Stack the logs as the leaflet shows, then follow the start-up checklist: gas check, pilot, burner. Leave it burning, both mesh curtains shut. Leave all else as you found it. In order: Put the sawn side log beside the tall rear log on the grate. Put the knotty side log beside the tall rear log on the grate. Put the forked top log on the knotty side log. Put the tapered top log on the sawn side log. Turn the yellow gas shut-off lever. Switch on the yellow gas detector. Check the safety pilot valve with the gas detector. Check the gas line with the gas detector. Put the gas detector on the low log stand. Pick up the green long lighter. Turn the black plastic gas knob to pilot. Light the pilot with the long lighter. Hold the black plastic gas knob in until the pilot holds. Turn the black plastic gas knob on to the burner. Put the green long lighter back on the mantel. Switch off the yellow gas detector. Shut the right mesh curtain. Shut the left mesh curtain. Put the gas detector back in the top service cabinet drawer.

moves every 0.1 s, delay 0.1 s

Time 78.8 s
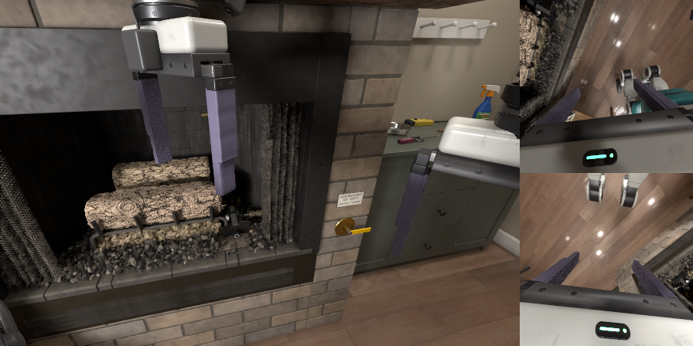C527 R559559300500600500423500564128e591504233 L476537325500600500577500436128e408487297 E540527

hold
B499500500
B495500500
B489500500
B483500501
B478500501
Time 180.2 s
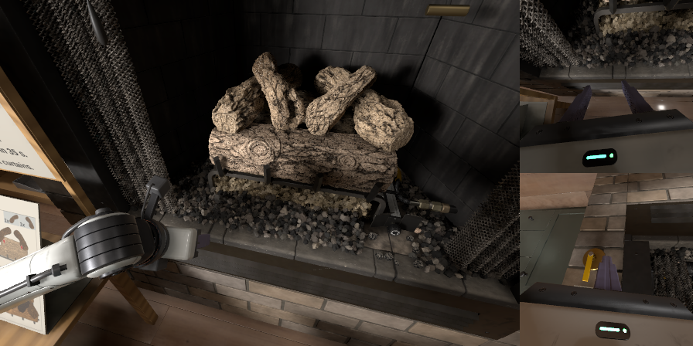C540 R654604278535568564411502546000e596594179 L460616331506581559600500490073e387582269 E506540

R453528512500495500500
R453529514501495500500
R454529515501495500500
R455529515501495500500
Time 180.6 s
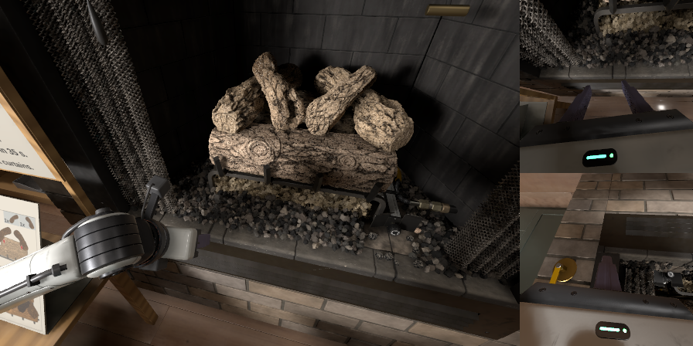C540 R633617283530568566408502539000e582599176 L460616331506581559600500490073e387582269 E506540

R455529515501495500500
R454529515501494500500
R454530514501494501500
R454530511502494501500
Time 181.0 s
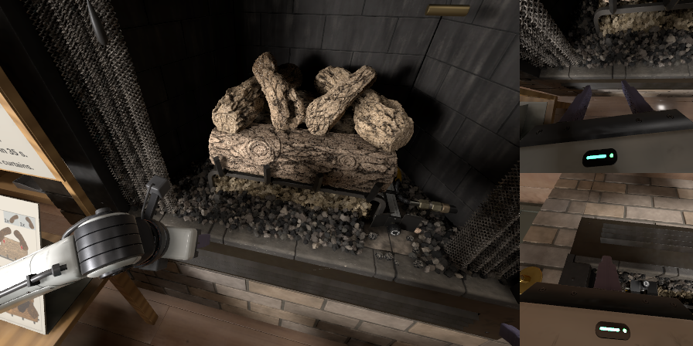C540 R613630290525567570405503532000e567602176 L460616331506581559600500490073e387582269 E506540

R453529508502494500500
R452528505502493500500
R451527502503492500500
R451526497503492501500
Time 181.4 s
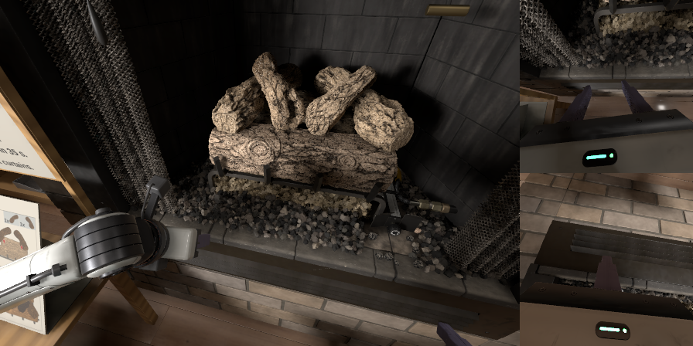C540 R592643294519565573403502523000e554601174 L460616331506581559600500490073e387582269 E506540

R454523493503492501500
R462518492502493501500
R472513493501495501500
R485507496501497500500
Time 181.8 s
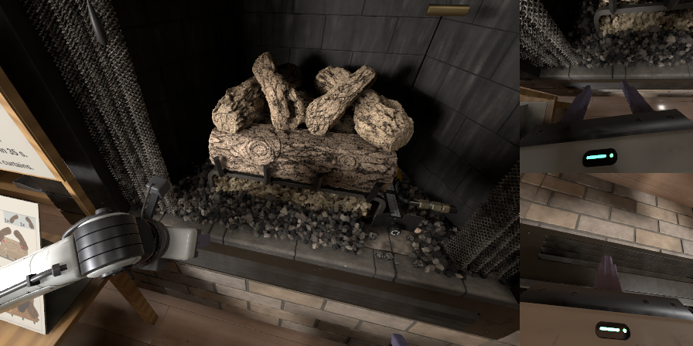C540 R572653292510562578401500512000e547596168 L460616331506581559600500490073e387582269 E506540

hold
hold
hold
hold
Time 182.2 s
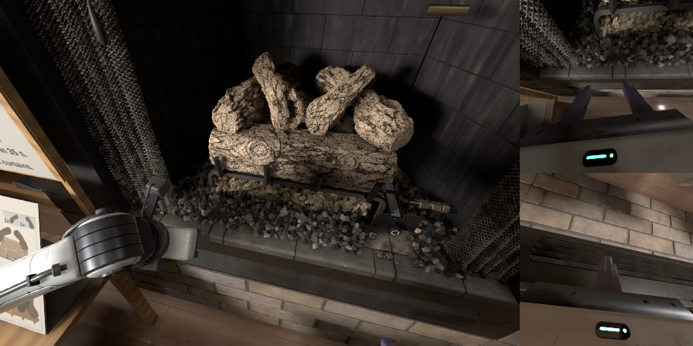C540 R568654291508561579400500510000e547594167 L460616331506581559600500490073e387582269 E506540

hold
R501500500
hold
hold
hold
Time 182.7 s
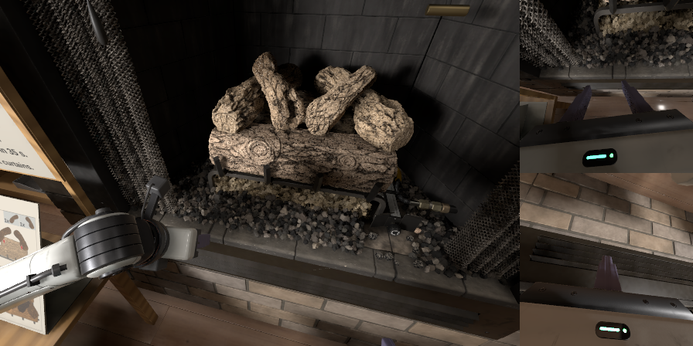C540 R569654291508561579400500510000e547594167 L460616331506581559600500490073e387582269 E506540

B498500502
B494500507
B489500515
B483500523
B477499531
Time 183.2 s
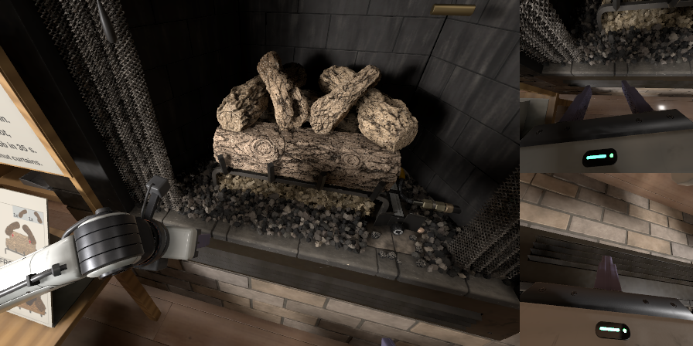C540 R569654291508561579400500510000e547594167 L460616331506581559600500490073e387582269 E506540

B472499539
R500500501 L499500499 B467499546
B462498552
B458497558
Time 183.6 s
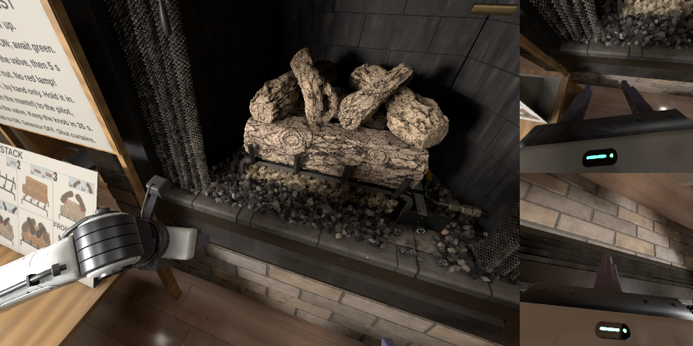C540 R569654291508561579400500510000e547595167 L460616331506581559600500490073e387582269 E506540

B454497563
L499500500500499500500 B451497568
R499499500 B447497572
B445496576
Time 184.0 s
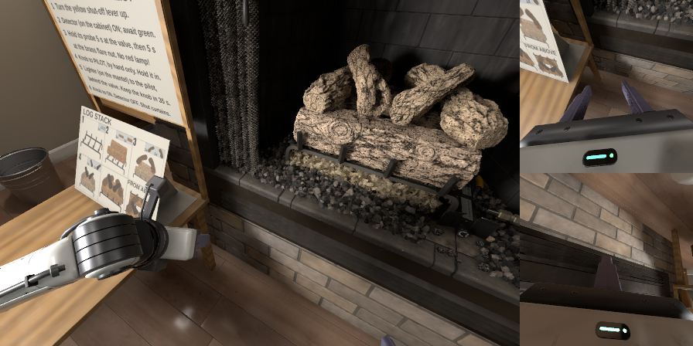C540 R569654291508561579400500510000e547595167 L459616331506581559600500491073e387582269 E506540

B443496579
B442496580
R500500500 B441496581
B441495581
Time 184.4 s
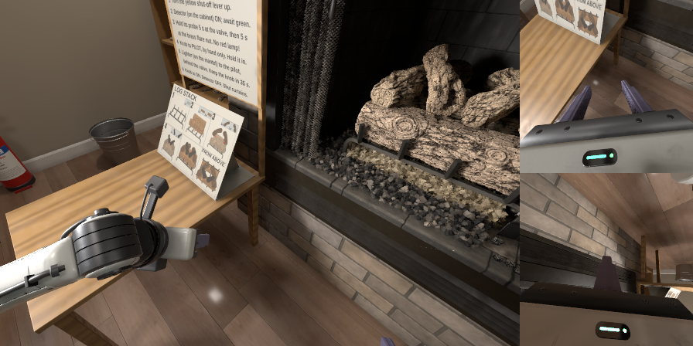C540 R568654291508561579400500510000e547595167 L459616331506581559600500491073e387582269 E506540

B442495581
B443495580
B444496578
B446497575
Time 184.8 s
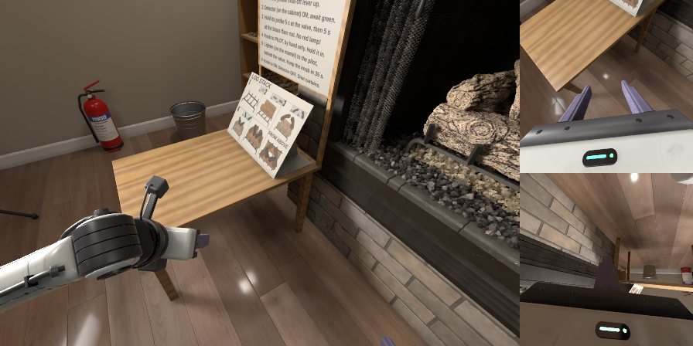C540 R568654291508561579401500510000e547595167 L459616331506581559600500491073e387582269 E506540

B448497571
B452497566
B456497561
B460498556
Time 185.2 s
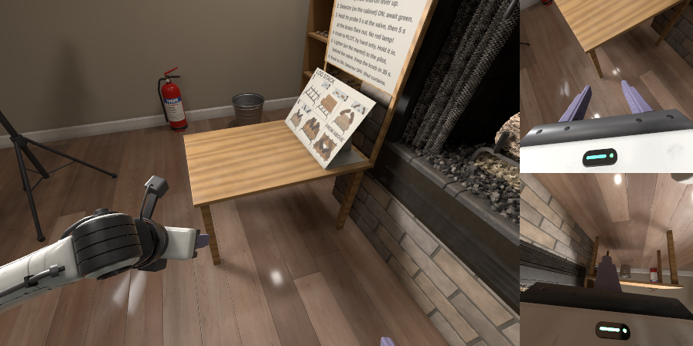C540 R568654291508561579401500510000e547595167 L459616331506581559600500491073e387582269 E506540

B464498550
B468499543
R501500499 L501500501 B474499536
B480500528
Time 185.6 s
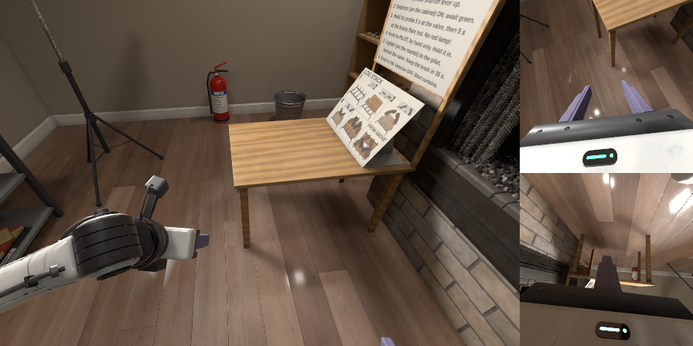C540 R568654291508561579400500510000e547595167 L459616331505581559600500491073e387582269 E506540

B485500521
B490500513
L501500500500501500500
B497500496
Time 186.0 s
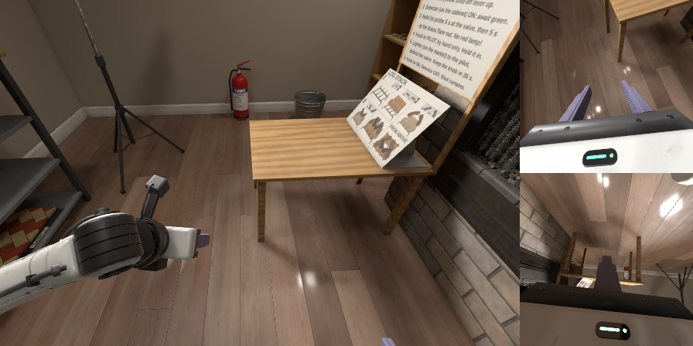C540 R569654291508561579400500510000e547594167 L459616331505581559600500491073e387582269 E506540

B491500487
B483500478
R501500499 L501499500 B477501469
B471501460
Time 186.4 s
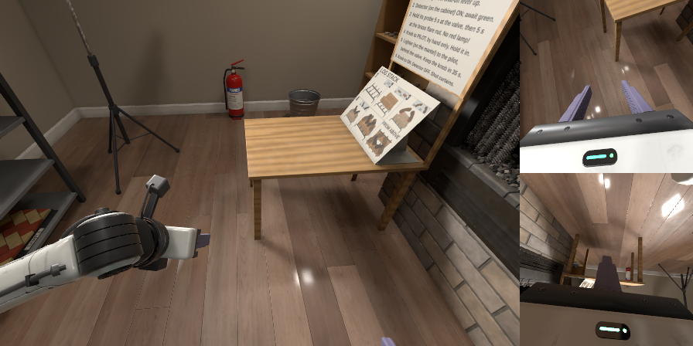C540 R569654291508561579400500510000e547594167 L460616331506581559600500490073e387582269 E506540

B465501453
B460502446
L500500500 B455503439
B451503434
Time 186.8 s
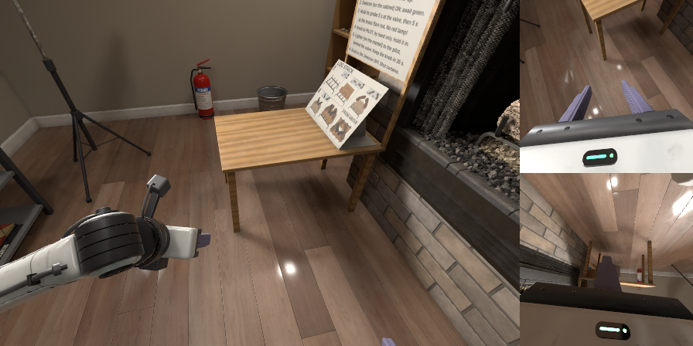C540 R569654291508561579400500510000e548594167 L460616331506581559600500490073e387582269 E506540

L501500500 B448503429
R501500500 B446504425
B443504422
B442504421
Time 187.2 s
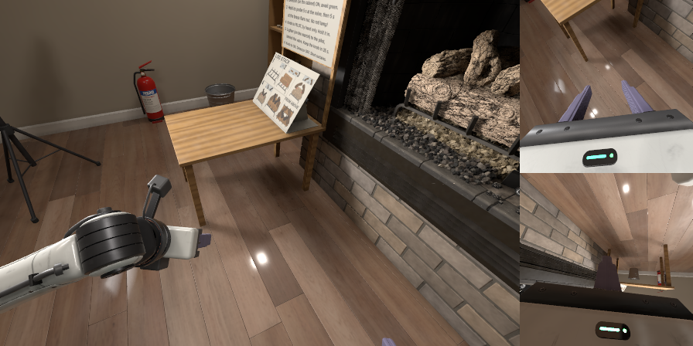C540 R569654291508561579400500510000e548594167 L460616331506581559600500490073e388582269 E506540

B441505420
L500500500 B442505420
B443504421
R500500500 B445504424
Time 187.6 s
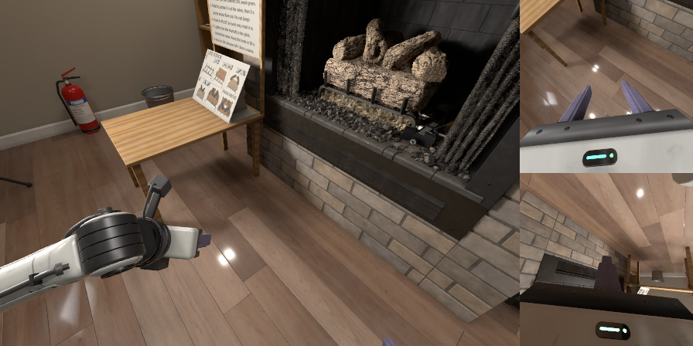C540 R569654291508561579400500510000e548594167 L460616332506581559600500490073e388582270 E506540

B447504428
B450503432
B454502437
B459502444
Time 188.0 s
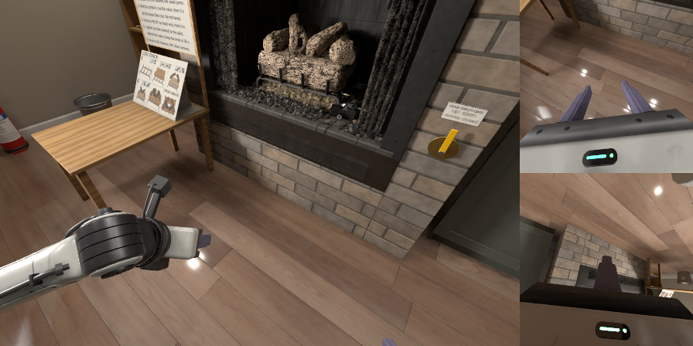C540 R569654291508561579400500510000e548594167 L460616331506581559600500490073e388582270 E506540

L499500500 B464502451
B470502458
R499500500 B475501466
B482500475
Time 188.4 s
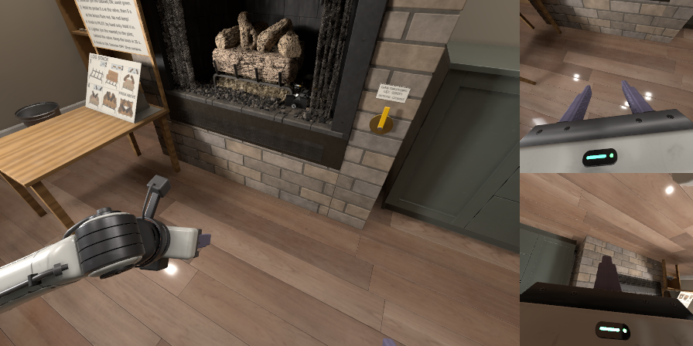C540 R569654291508561579400500510000e548594167 L460616331506581559600500490073e387582270 E506540

B488500484
R500501501 L499501500 B495500492
B502500494
B509500489
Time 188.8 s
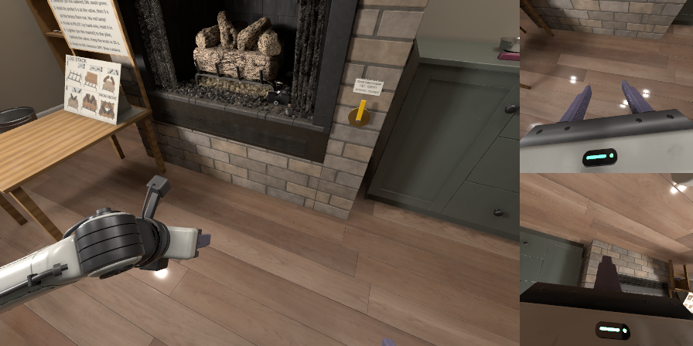C540 R569654291508561579400500510000e548594167 L460616331506581559600500490073e387582269 E506540

L500500500 B517499479
B524499469
L501500501 B531499460
B537499451
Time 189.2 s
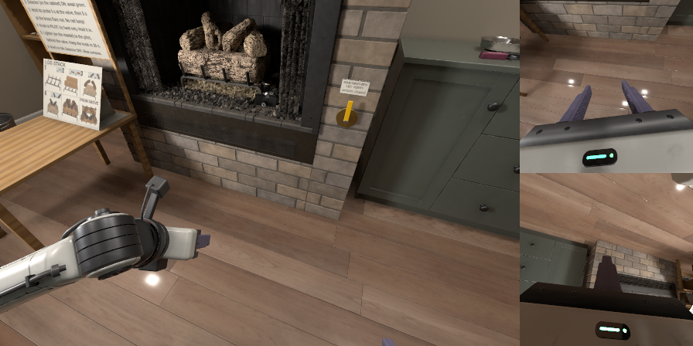C540 R569654291508561579400500510000e548594167 L460616331506581559600500490073e387582269 E506540

B542498444
B547497437
B552496432
R501500499 L501501500 B555496427
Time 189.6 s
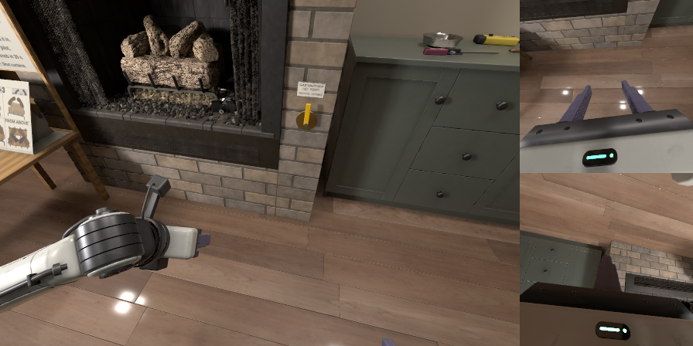C540 R569654291508561579400500510000e548594167 L460616331506581559600500490073e387582269 E506540

B558496424
B559496421
B560496420
B560495421
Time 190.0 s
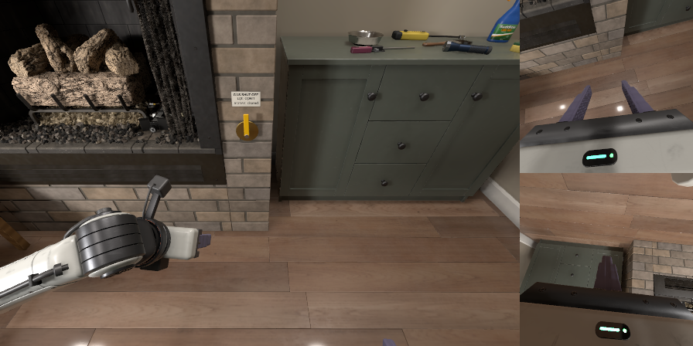C540 R569654291508561579400500510000e548594166 L460616331506581559600500490073e388582269 E506540

B559495423
B557496425
B554497429
B550497434
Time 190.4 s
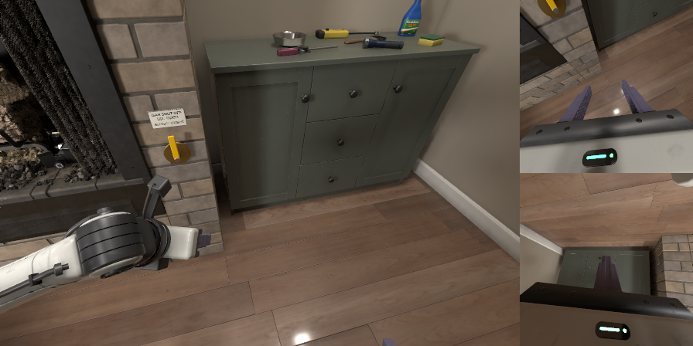C540 R569654291508561579400500510000e548594166 L460616331506581559600500490073e388582269 E506540

B546497439
B540498446
R499500501 B534499455
B528499463
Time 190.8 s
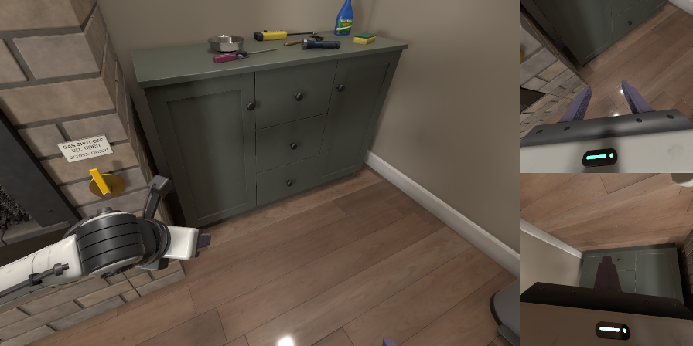C541 R569654290508561579400500510000e548594166 L460616331506581558600500490073e388582269 E506540

L499499500 B522499472
B514500481
B506500491
L499500499
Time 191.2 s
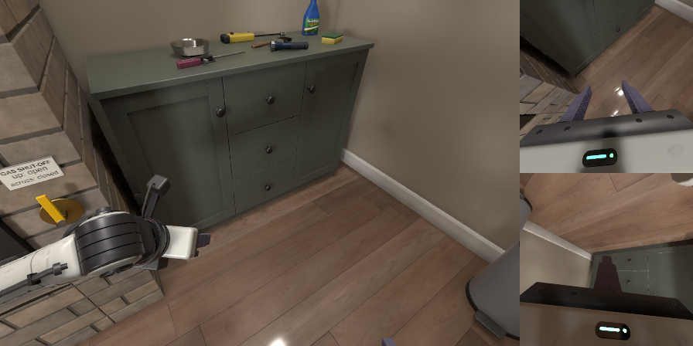C541 R569654291508561579400500510000e548594166 L460616331506581559600500490073e387582269 E506540

hold
hold
hold
hold
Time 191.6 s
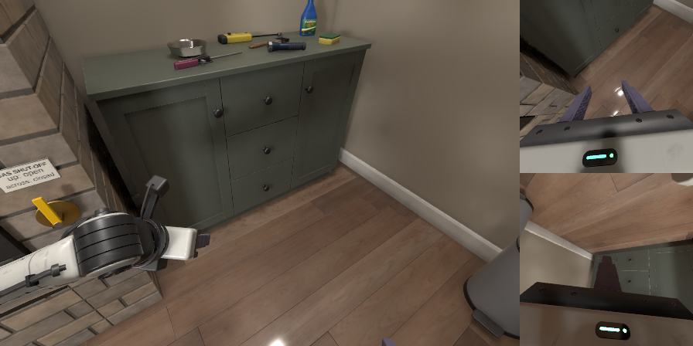C540 R569654291508561579400500510000e548594167 L460616331506581559600500490073e387582269 E506540

R500499500 L500499500
R500495500e500495500 L500496500e500495500
R500491500e500491500 L500491500e500491500
R500488500e500487500 L500487500e500487500
R500484500e500483500 L500484500e500483500
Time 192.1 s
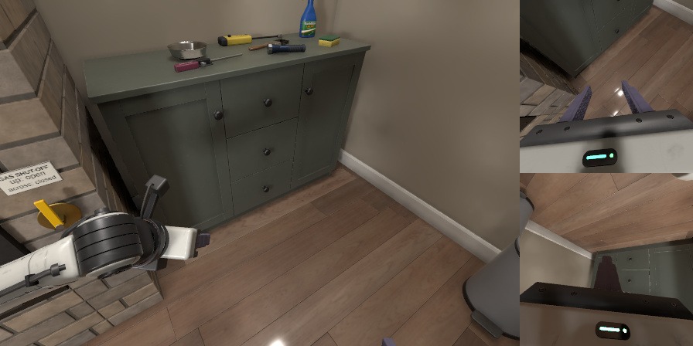C540 R569654291508561579400500510000e548595167 L460615331506581559600500490073e387583269 E506540

R500480500e500480500 L500480500e500480500
R500477500e500479500 L500477500e500479501
R500474500e499479499 L500474500e501479502
R500477500e499479499 L500476500e501480501
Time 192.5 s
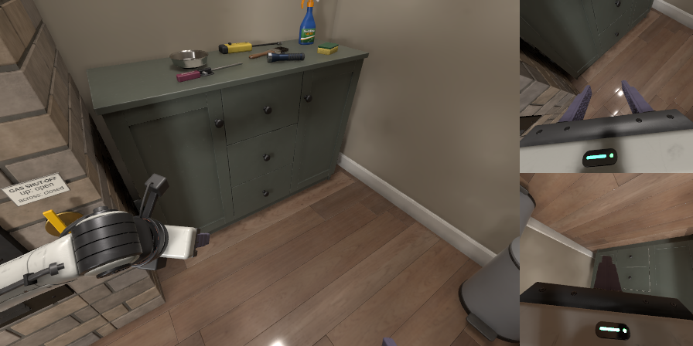C540 R569653291508561579400500510000e548595167 L460614331506581559600500490073e387583269 E506540

R500481500e500480500 L500480500e500480500
R500481500e501480500 L500482500e500480500
R500480500e501480500 L500481500e500480500
R500479500e500480500 L500479500e500480500
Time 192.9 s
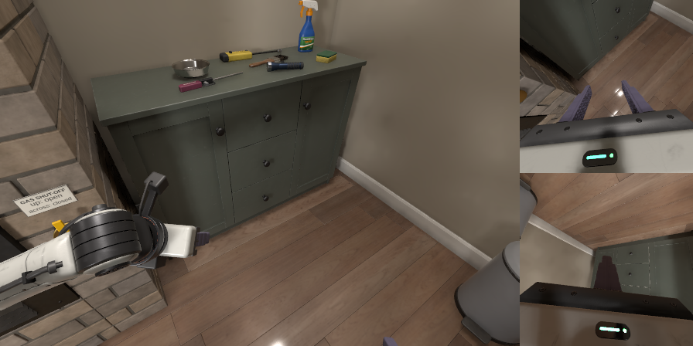C540 R569653291508561579400500510000e547595166 L460614331506581559600500490073e387583270 E506540

R500480500e500480500 L500480500e500480500
R500480500e500480500 L500480500e500480500
R500481500e500480500 L500481500e500480500
R500481500e500480500 L500481500e500480500
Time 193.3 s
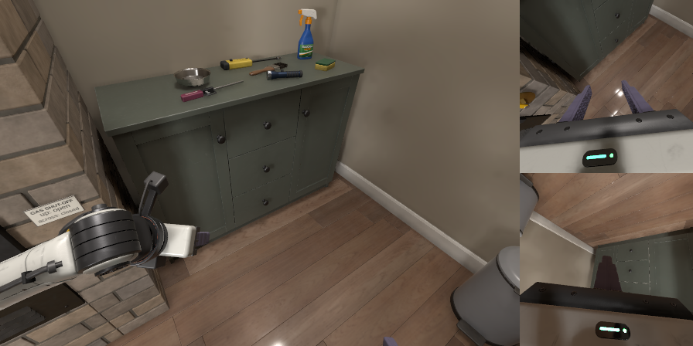C540 R569652291508561579400500510000e547595166 L460614331506581559600500490073e387583270 E506540

R500480500e500480500 L500480500e500480500
R500480500e500480500 L500480500e500480500
R500481500e500480500 L500480500e500480500
R500480500e500480500 L500480500e500480500
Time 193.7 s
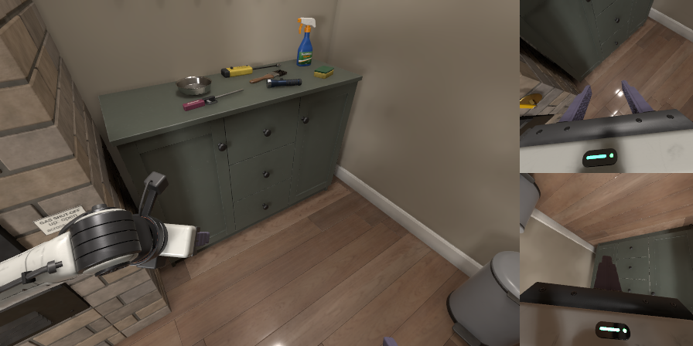C540 R569653291508561579400500510000e547595166 L460614331506581559600500490073e387583270 E506540

R500480500e500480500 L500480500e500480500
R500481500e500480500 L500481500e500480499
R500480500e500480500 L500480500e500480500
R500479500e500480500 L500480500e500480500
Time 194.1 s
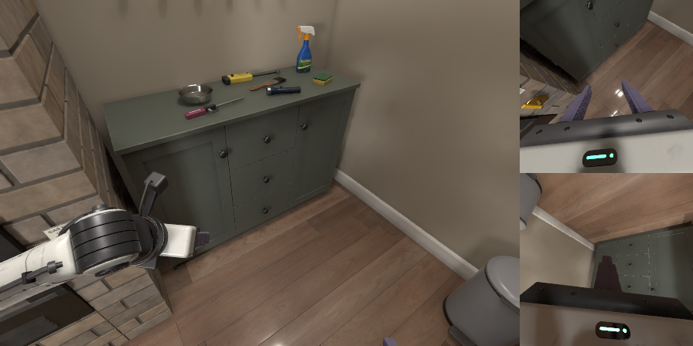C540 R569653291508561579400500510000e547595166 L460614331506581559600500490073e387583270 E506540

R500481500e500480500 L500481500e500480500
R500480500e500480500 L500480500e500480500
R500479500e500480500 L500480500e500480500
R500481500e500480500 L500480500e500480500
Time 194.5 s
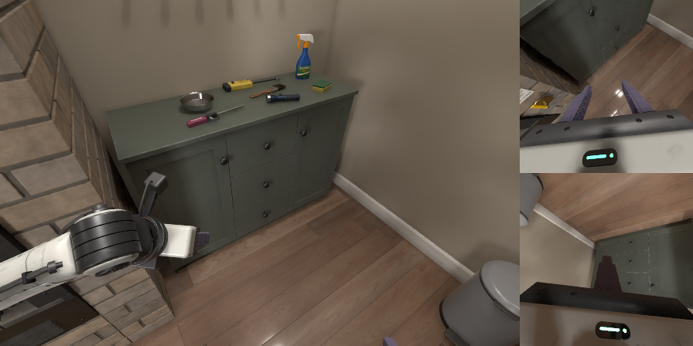C540 R569652291508561579400500510000e547595166 L460614331506581559600500490073e387583270 E506540

R500481500e500480500 L500481500e500480500
R500480500e500480500 L500480500e500480500
R500480500e500480500 L500480500e500480500
R500480500e500480500 L500480500e500480500
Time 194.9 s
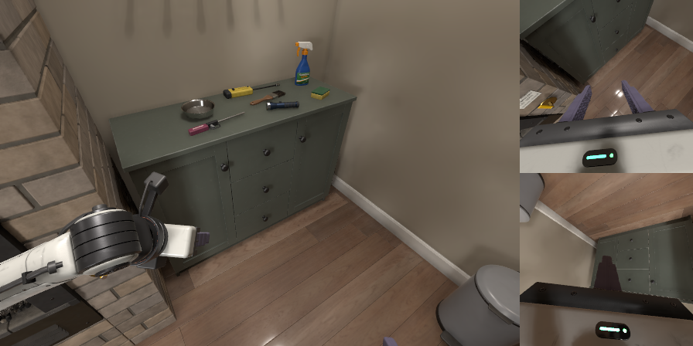C540 R569653291508561579400500510000e547594166 L460614331506581559600500490073e387582270 E506540

R500481500e500480500 L500481500e500481499
R500484500e501481501 L500484500e500481498
R500489500e501484501 L500488500e499484498
R500492500e501490501 L500493500e499489499
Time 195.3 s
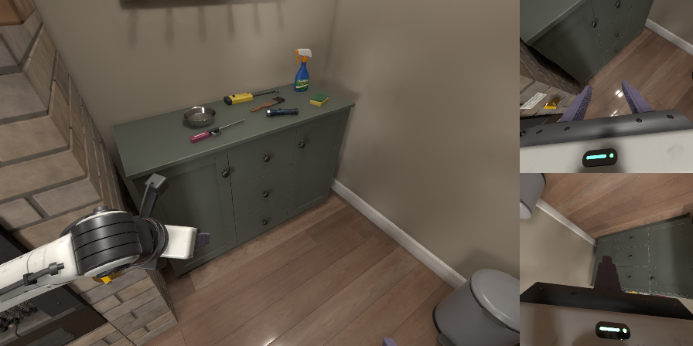C540 R569654291508561579400500510000e547595167 L460615331506581559600500490073e387583269 E506540

Re500496500 L500497500e500496500
hold
hold
hold
B502500497
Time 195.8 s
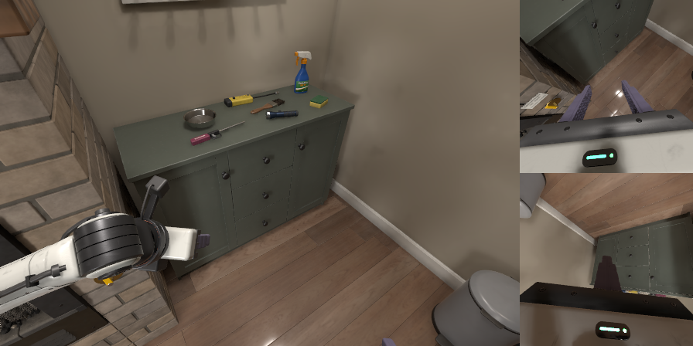C540 R569654291508561579400500510000e548594167 L460616331506581559600500490073e387582269 E506540

B510500487
B524499470
L501501502 B537498454
L502501503 B546498442
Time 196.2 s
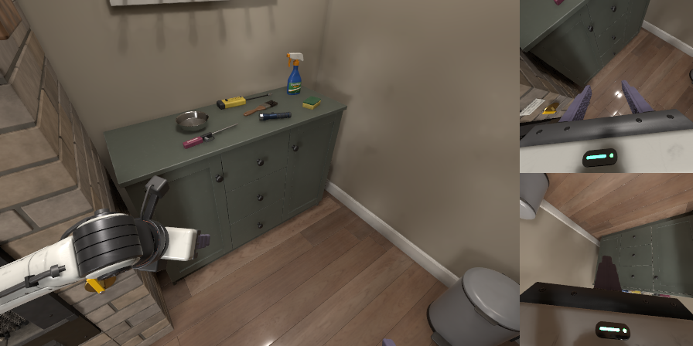C540 R569654291508561579400500510000e548594168 L460615331506580559600500490073e387582270 E506540

R501500500 B551498436
B552497436
B548497441
B539498450
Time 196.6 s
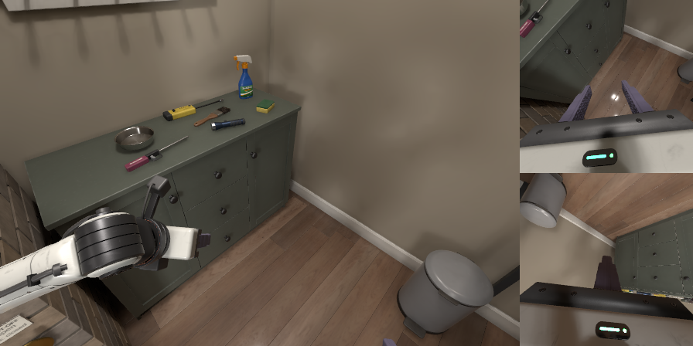C540 R569654291508561579400500510000e548594166 L460616331506581559600500490073e388582269 E506540

B527499464
B514499482
R499499500 L499499498 B506500497
B509500505
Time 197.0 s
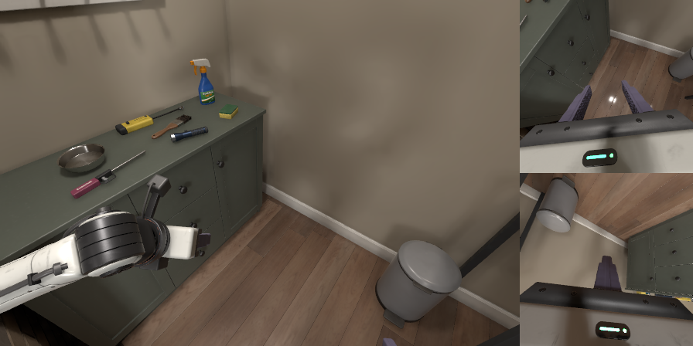C541 R569654290508561578400500510000e548594166 L460616331506581558600500490073e387582269 E506540

B520500509
B532500513
L500501502 B542501516
B550501518
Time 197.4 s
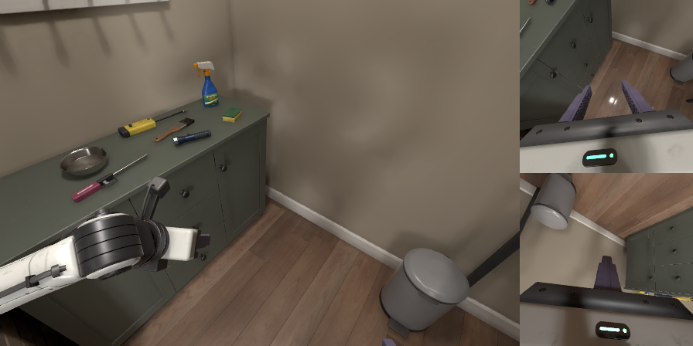C540 R569654291508561579400500510000e548594170 L460616331506581559600500490073e387582271 E506540

B557501521
R500501501 B562501523
B565502525
L499500500 B566502525
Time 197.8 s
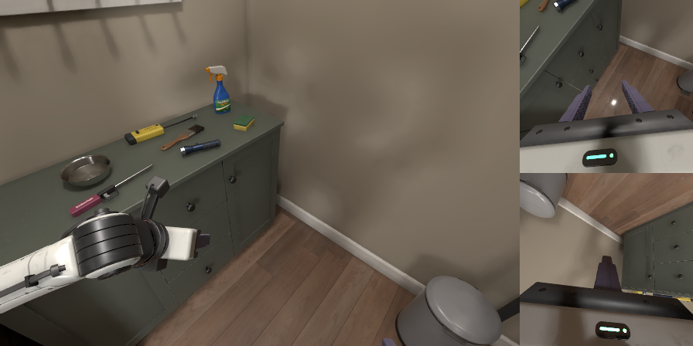C540 R569654291508561579400500510000e547594167 L460615331506581559600500490073e387582269 E506540

L499500500 B565501525
B563501524
B559501523
B554501521
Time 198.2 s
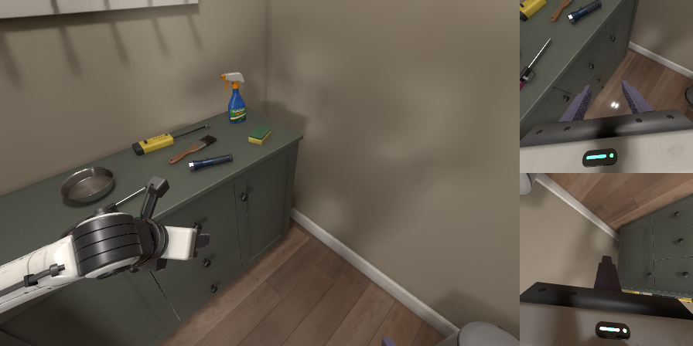C540 R569654291508561579400500510000e547594167 L459616331506581559600500490073e387582269 E506540

B547501518
B539501515
R500499499 B529501511
B519500507
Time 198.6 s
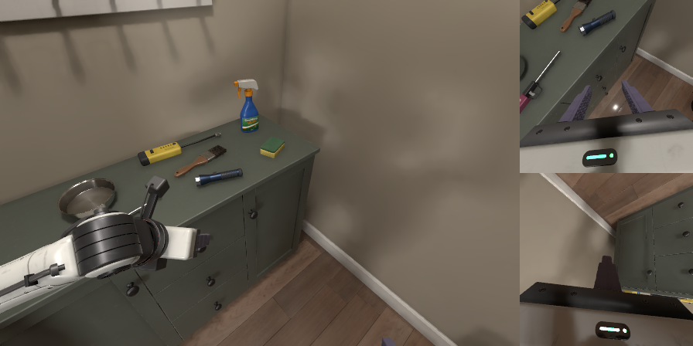C541 R569654291508562578400500510000e547594166 L459616331506581558600500490073e387582269 E506540

B508500503
B507500494
B516500478
L501501502 B530499461
